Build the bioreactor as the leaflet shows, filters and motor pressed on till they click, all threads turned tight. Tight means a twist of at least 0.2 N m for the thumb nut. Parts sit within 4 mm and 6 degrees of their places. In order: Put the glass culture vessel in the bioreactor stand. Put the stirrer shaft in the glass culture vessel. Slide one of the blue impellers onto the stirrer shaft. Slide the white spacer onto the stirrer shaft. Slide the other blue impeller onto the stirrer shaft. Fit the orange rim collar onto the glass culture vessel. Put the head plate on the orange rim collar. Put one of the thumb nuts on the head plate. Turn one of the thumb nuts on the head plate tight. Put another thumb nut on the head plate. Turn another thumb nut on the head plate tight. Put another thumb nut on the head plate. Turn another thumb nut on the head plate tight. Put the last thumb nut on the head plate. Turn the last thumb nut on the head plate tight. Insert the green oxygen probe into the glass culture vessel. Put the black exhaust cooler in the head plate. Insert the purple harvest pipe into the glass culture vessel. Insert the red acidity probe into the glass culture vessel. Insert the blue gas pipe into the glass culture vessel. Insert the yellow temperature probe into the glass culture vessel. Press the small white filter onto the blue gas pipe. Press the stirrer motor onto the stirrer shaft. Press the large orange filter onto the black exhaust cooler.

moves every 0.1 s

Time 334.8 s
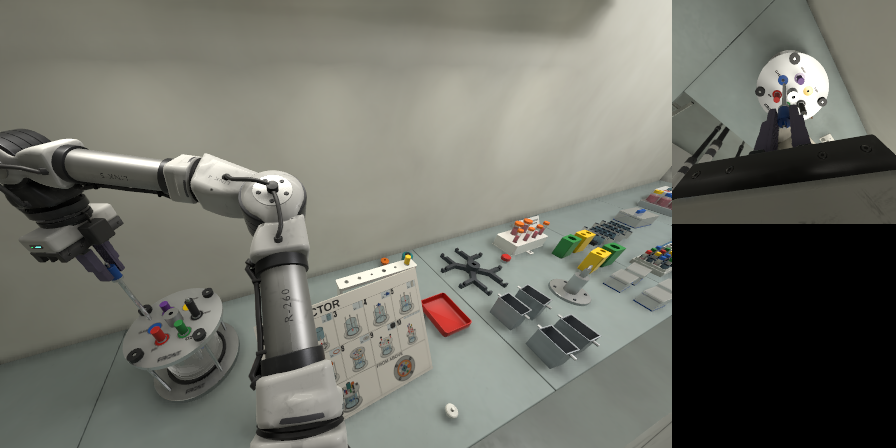C534 R384586325500600500503500600016e472545320

R499517499
R501509500
R501504500
hold
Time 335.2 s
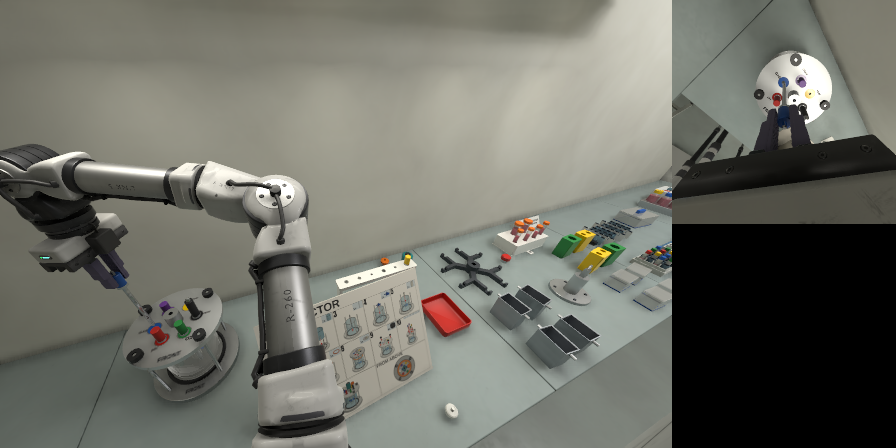C534 R384590325500600500503500600016e472547321

R500500500
hold
R500500500
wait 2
R500502500500500501500
R500505499499500502500
R500507499
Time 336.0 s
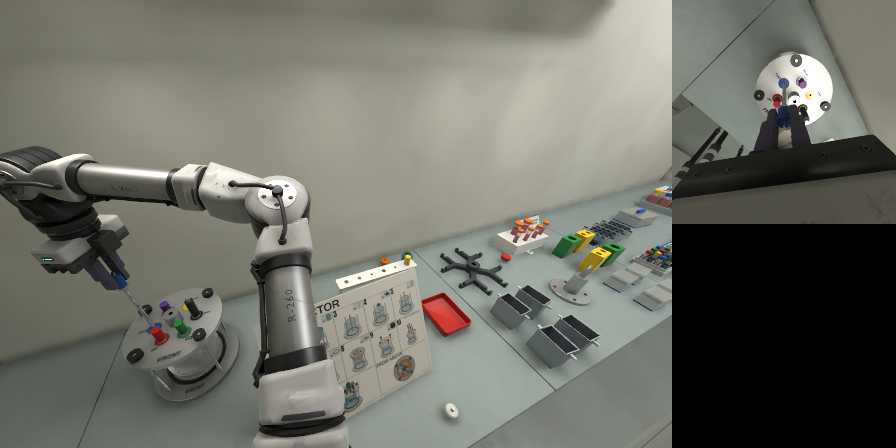C534 R384591325499600499503501600016e473548321

R501508500
R500508500
R500507500
hold
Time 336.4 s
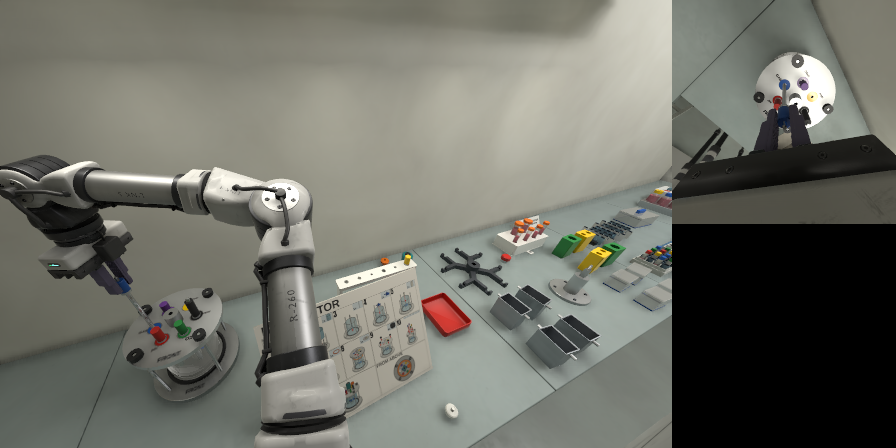C534 R384594325498600499503501600016e473550322

hold
hold
R500506500
R500515499
